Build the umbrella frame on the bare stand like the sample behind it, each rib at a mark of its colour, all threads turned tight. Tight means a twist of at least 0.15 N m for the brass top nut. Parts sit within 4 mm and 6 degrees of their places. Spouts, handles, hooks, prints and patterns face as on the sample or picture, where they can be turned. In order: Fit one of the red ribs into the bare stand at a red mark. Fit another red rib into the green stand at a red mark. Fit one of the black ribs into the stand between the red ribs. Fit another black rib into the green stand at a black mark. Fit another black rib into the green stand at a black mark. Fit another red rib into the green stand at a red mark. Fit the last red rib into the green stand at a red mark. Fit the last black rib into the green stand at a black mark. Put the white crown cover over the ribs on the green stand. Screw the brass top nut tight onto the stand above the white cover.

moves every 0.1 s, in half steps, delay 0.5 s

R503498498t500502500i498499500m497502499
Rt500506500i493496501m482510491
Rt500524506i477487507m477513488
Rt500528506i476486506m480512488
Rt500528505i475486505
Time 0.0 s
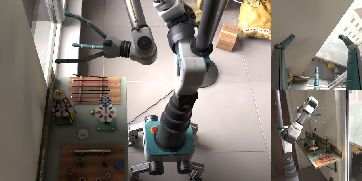C558 R455737448402507520520498598175t500404700i583548700m417548700e505694511

Rt500528502i475486502
Rt500528500i475486500
Rt500528499i476486499
Rt500527497i477487497
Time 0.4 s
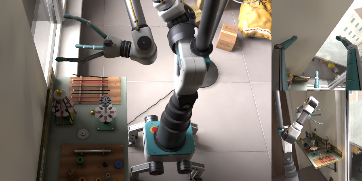C558 R455737448402507520520498598167t500426705i564537705m395560689e505694511

Rt500522495i482489496
Rt500516495i487492495
Rt500509496i491495495
Ri495497497
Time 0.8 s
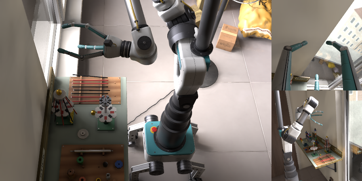C558 R455737448402507520520498598122t500461706i534520706m392563686e505694511

hold
hold
hold
hold
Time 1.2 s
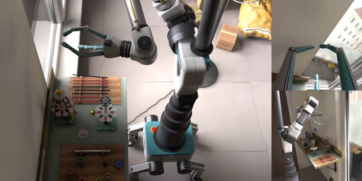C558 R455737448402507520520498598091t500485700i514508701m392563686e505694511

R504496495
hold
hold
R505498497
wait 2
B496500498
B485501493
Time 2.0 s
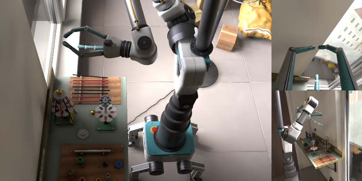C558 R455737447402507520520498598088t500487699i512507699m392563686e505694511

B469503486
B455504480
R511494495 B447505476
B445505475
B449504477
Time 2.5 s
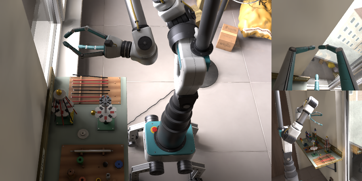C558 R457737449402508521520498598088t500487699i512507699m392563686e508694511

B459503481
B473502488
hold
hold
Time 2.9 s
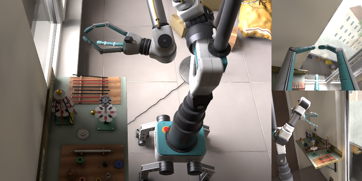C558 R479736456404507527527498596088t500487699i511507699m392563686e532694515

hold
hold
hold
hold
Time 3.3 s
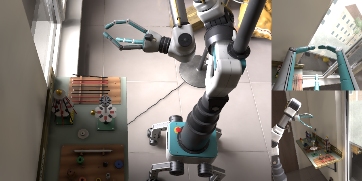C558 R492736460405507530530498595088t500487699i511507699m392563686e547694517

hold
R503496498
R505484497e504488502
R506466499e505472504
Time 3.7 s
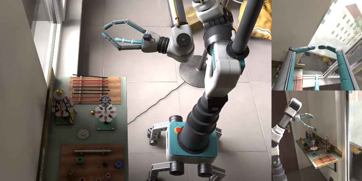C558 R490736460405507531530498595088t500487699i511507699m392563686e546694517

R505446497e506456506
R505436497e505450509
R502436496e504452510
R501442497e501456509
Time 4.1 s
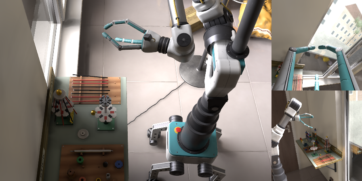C558 R490736460405507530530498595088t500487699i511507699m392563686e547693517

R499454498e496460505
R499472498e494474501
hold
hold
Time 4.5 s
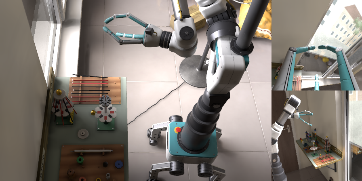C558 R491726460405507531531498595088t500487699i511507699m392563686e548685518

hold
hold
hold
R502500496
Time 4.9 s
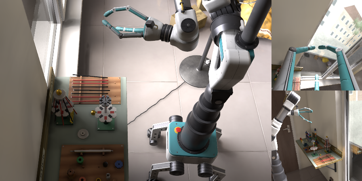C558 R490721460405507531531498595088t500487699i511507699m392563686e547680518

R501506497498498497500
R499518498494498490500e496506517
R498530501488496484500e493510528
R499544503482496478500e491514536
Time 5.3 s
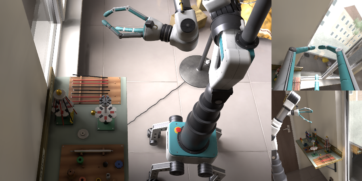C558 R490721460405507531531498595088t500487699i511507699m392563686e547680518

R502558503476494472500e489520547
R506572501471492464500e487526555
R512584500462492458500e487530567
R522592494456492452500e487538574
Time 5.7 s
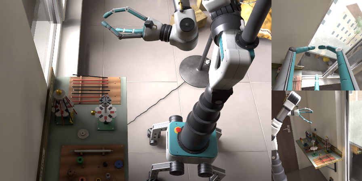C558 R490724460405512529529500596088t500487699i511507699m392563686e547681520

R535596488448494445500e489544582
R551596480439496439500e492552590
R567588471430500435500e494558597
R582576461422504431500e498566604
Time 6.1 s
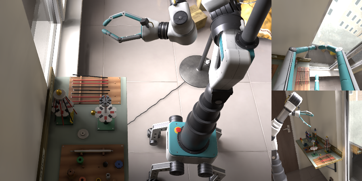C558 R490737460409534522526510596088t500487699i511507699m392563686e545684528

R593554450414508426500e505572607
R603524442406514419500e513580612
R601486435398522415500e522586616
R594444435393528411500e532590617
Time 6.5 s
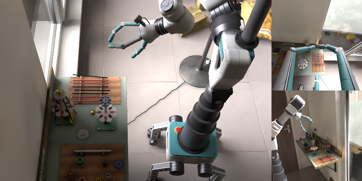C558 R499756456425567502532533589088t500487699i511507699m392563686e544692542

R575402442387536408500e542600618
R549360458383542405500e552602611
R519326477382544404500e560600606
R492304491386542406500e558586587
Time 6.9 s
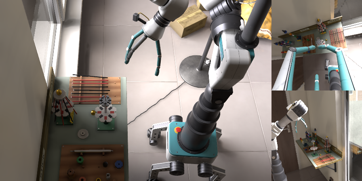C558 R517764445459584464558554561088t500487699i511506699m392563686e545704559

R472300496390536413500e545572562
R458308493402528424500e523550533
R446330484413524434500e500534512
R427358481424526441500e485520495
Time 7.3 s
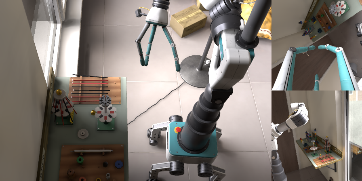C558 R529742434485558420593536509088t500487699i511506699m392563686e553718577

R407392482437532443500
R383432492448538443500e471510480
R367474502459544441500e470514481
R356520511471550438500e470516481
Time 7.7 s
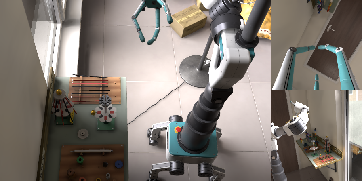C558 R523706432485510402598486484088t500487699i511506699m392563686e558726584

R356564518485552434500e472514482
R364606523497554434500e474508481
R383640527509552434500e477502479
R405668533519550435500e479498478
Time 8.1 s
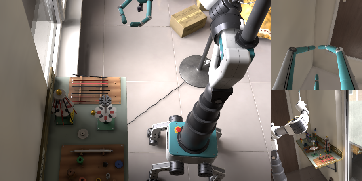C558 R503690432464486408582448476088t500487699i511506699m392563686e554725581

R433684539528546436500e480498479
R462692545536542436500e480498479
R486694551542536439500e482496478
R510688555544532442500e483496480
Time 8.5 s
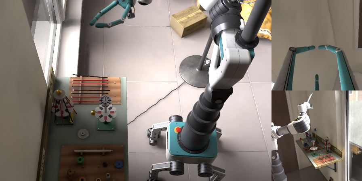C558 R477705437435501424546421460088t500487699i511506699m392563686e548727576

R531676558546526446500e485496483
R547658561547520450500e486496481
R558640560546516453500e486496481
R563622560544512457500e488498484
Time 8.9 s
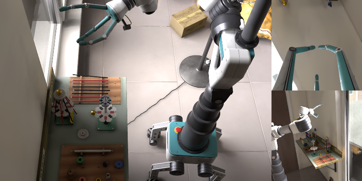C558 R467740447426539445503420440088t500487699i511506699m392563686e545727573

R563602557541508460500e489498486
R563584553537506465500e490500487
R557566547533504470500e492500491
R550550540528504476500
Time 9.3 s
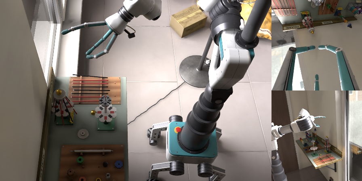C558 R474771459437571468473442423088t500487699i511506699m392563686e542726569

R542536530521502480500
R531524521515500486500
R520514514511500491500
hold
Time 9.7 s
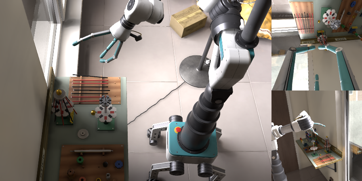C558 R485788470453588488460467414088t500487699i511506699m392563686e540726567

R504500500
hold
hold
R500502496
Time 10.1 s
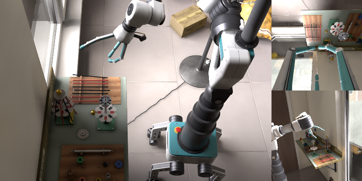C558 R491794475462592498457480412088t500487699i511506699m392563686e539726566

R495512496
R485538491
R476564487
R465590482
R457604480
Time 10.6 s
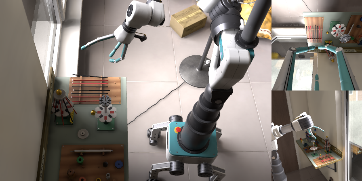C558 R492795476463593499457482412088t500487699i511506699m392563686e539725565

R454614479498500501500
R454614479e477572481
R460608480e479564478
R463592483e484554482
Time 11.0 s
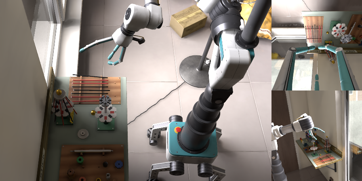C558 R489802474463593499457482412088t500487699i511506699m392563686e536731563

R476566487e490540487
R485540491
hold
hold
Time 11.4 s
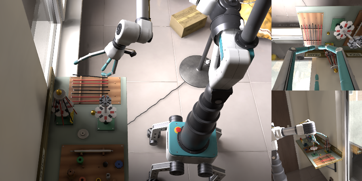C558 R481821471463593499456481412088t500487699i511506699m392563686e531743559

hold
R502498499
hold
hold
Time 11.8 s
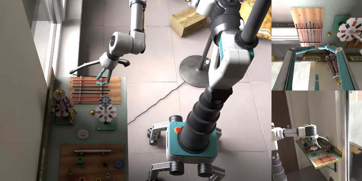C558 R476833469463593499457481412088t500487699i511506699m392563686e529748556

hold
R505498497501496497500
R508496498501494494500
R520496497502486485500
R529496498503478475500
R541496498506468464500
R547496497509462457500
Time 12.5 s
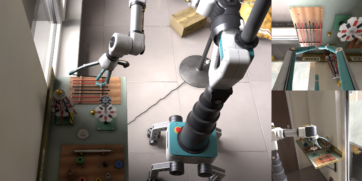C558 R476833469463593498457481412088t500487699i511506699m392563686e529748556

R552496494512458455500
R554502493514456454500
R556522489517456455500
R555546490520456457500
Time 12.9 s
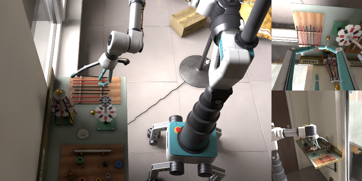C558 R481833469475597496465488407088t500487699i511506699m392563686e529746556

R552578489523460460500e467538424
R546598491521466466500e470550420
R534604493516476476500e478556434
R521596496510484487500
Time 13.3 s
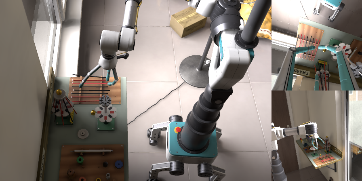C558 R491834469502600501488501401088t500487699i511506699m392563686e526744550

R511570498
R506544499
hold
R502506499
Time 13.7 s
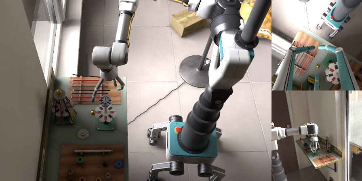C558 R500849468522596515511513401088t500487699i511506699m392563686e521751537

hold
hold
hold
hold
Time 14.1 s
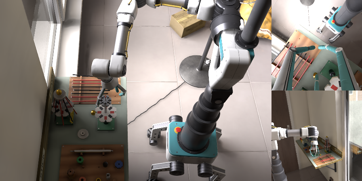C558 R502859468524596518515514402088t500487699i511506699m392563686e520757534

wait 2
R502504499
R502514499
R502522499
R502526499
R502522499
R501516497
R498506497
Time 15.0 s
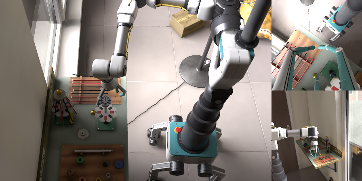C558 R502859468523596517515514402088t500487699i511506699m392563686e520757534

R494502494
R489498493
R482498490
R479498489
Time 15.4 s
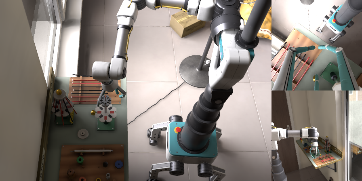C558 R502864468524596518515514402088t500487699i511506699m392563686e520760533

R481498488
hold
R495498496
hold
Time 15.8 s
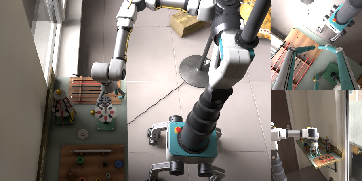C558 R500865468523596517515514402088t500487699i511506699m392563686e520761532

hold
hold
R502486499
R502474499
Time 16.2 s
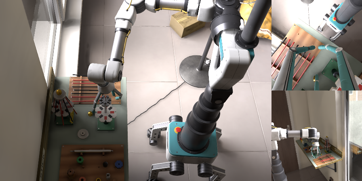C558 R497865466524596517515514402088t500487699i511506699m392563686e519761530

R502458499e498474504
R502448499498502501500e498466508
R502434499496506505500
R500430500491514512500
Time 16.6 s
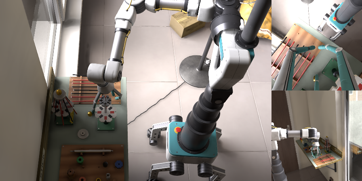C558 R497865466523596517515514402088t500487699i511506699m392563686e519761530

R488440500486522523500
R472458501481530530500
R446478496480536536500
R422490492480540540500
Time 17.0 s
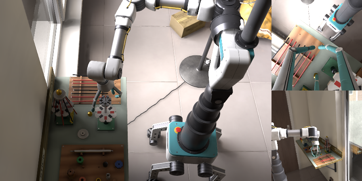C558 R497858466523596517514514402088t500487699i511506699m392563686e519755532

R406498488482542544500
R397504486483542545500e508518521
R397520486486540546500e503530505
R402540485489538544500e499546491
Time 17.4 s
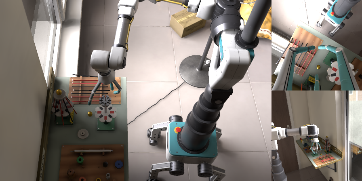C558 R493849466511599506499507400088t500487699i511506699m392563686e522751543

R419562486493530537500e497560480
R441574487494522529500
R464564491497514518500
R485542495
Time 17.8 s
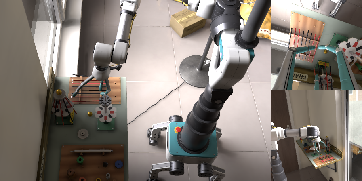C558 R475849464486599497475493403088t500487699i511506699m392563686e524754546

R496520498
R502508499499500503500
hold
hold
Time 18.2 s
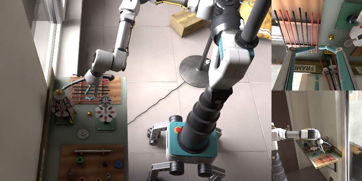C558 R460859462466594497461483410088t500487699i511506699m392563686e523763542

hold
R500508500
R500520500
R500524500
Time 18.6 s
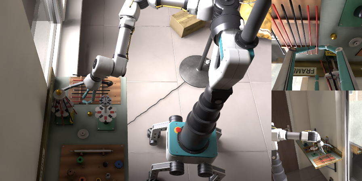C558 R459863462463593497460481410088t500487699i511506699m392563686e523766542

R499520498
R501512497
hold
hold
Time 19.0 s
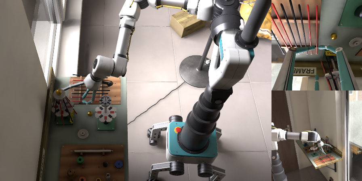C558 R458864462463593497460481410088t500487699i511506699m392563686e524767542

hold
Rt500503501i497498501
hold
Rt500503500i497498500
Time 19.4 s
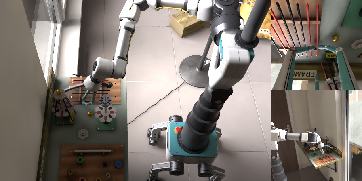C558 R458868462463593497460481410088t500487699i511506699m392563686e524769541

Rt500504499i496498499
hold
Rt500503499
Rt500504500i496497499
Ri496496499
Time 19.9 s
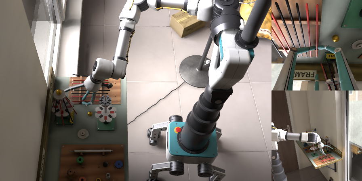C558 R458868462463593497460481410084t500490700i509505700m392563686e524769541

hold
Rt500504499i496494498
Rt500505498i496493498
Rt500504498
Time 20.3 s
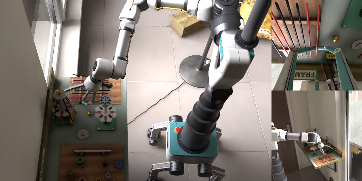C558 R458868462463593497460481410081t500492700i507505700m392563686e524769541

hold
hold
R502490499
R502480499
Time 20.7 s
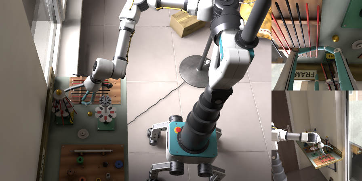C558 R458868462463593497460481410081t500493700i507505700m392563686e524769541

R502452499e497470507
R502424499e497450514
R502394499
R502376499502498499500
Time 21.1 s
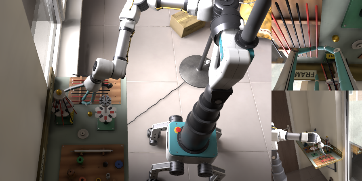C558 R458868462463593497460481410081t500493700i507504700m392563686e524769541

R502366499502490499500
R502362499502480496500
R502362499503458493500e511412526
R501362497503436489500
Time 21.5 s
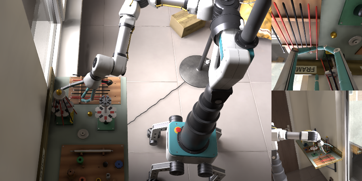C558 R458857462463593497460481410081t500493700i507504700m392563686e523762543

R503364489506418487500
R506368482508408486500
R511390472510402487500
R511414465510400487500
